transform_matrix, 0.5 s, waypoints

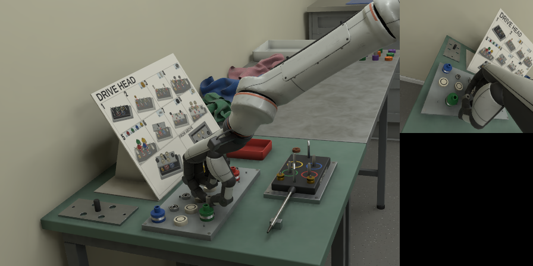R 605 -190 26, 0 0 -100, 80 -60 0, 2, tips 25 48 154, 26 81 156, 9 62 104, -14 57 92, -30 56 83. Base. Camera 444 875 599, 15 -93 -35, -99 -12 -9
matrix: 0.605 0.796 -0.001 0.605 0.796 -0.605 -0.005 -0.190 -0.004 0.002 -1.000 0.026; gripper: 0.002; thumb: 0.025 0.048 0.154; index: 0.026 0.081 0.156; middle: 0.009 0.062 0.104; ring: -0.014 0.057 0.092; little: -0.030 0.056 0.083
base: 0.000 0.000 0.000

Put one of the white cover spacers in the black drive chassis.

matrix: 0.632 0.775 0.007 0.583 0.775 -0.632 -0.009 -0.200 -0.002 0.011 -1.000 0.065; gripper: 0.000; thumb: 0.026 0.057 0.151; index: 0.027 0.073 0.153; middle: 0.009 0.062 0.095; ring: -0.014 0.058 0.084; little: -0.030 0.058 0.076
